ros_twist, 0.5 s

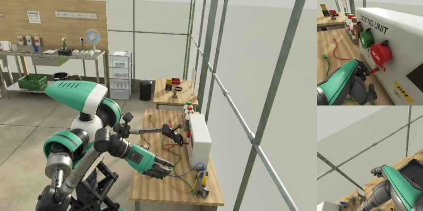R 521 -287 583, 27 78 -56, 89 -43 -16, 96, tips 15 -12 123, 21 106 124, 4 106 125, -13 107 122, -28 104 102. L 510 490 79, 59 -11 -80, 2 -99 15, 14, tips 17 -27 106, 17 -67 108, 6 -44 75, -10 -40 67, -21 -39 59. Base. Camera 679 -891 1111, -24 86 -45, 96 29 5

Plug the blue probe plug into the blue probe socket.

right_twist: {linear: {x: 0.000, y: 0.000, z: 0.000}, angular: {x: 0.00, y: 0.00, z: 0.00}}
right_gripper: {position: 0.096}
right_thumb: {thumb_x: 0.000, thumb_y: 0.000, thumb_z: 0.000}
right_index: {index_x: 0.000, index_y: 0.000, index_z: 0.000}
right_middle: {middle_x: 0.000, middle_y: 0.000, middle_z: 0.000}
right_ring: {ring_x: 0.000, ring_y: 0.000, ring_z: 0.000}
right_little: {little_x: 0.000, little_y: 0.000, little_z: 0.000}
left_twist: {linear: {x: -0.060, y: -0.160, z: -0.044}, angular: {x: 0.15, y: 0.44, z: -1.44}}
left_gripper: {position: 0.014}
left_thumb: {thumb_x: 0.000, thumb_y: 0.000, thumb_z: 0.000}
left_index: {index_x: 0.000, index_y: 0.000, index_z: 0.000}
left_middle: {middle_x: 0.000, middle_y: 0.000, middle_z: 0.000}
left_ring: {ring_x: 0.000, ring_y: 0.000, ring_z: 0.000}
left_little: {little_x: 0.000, little_y: 0.000, little_z: 0.000}
cmd_vel: {linear: {x: 0.000, y: 0.000}, angular: {z: 0.000}}
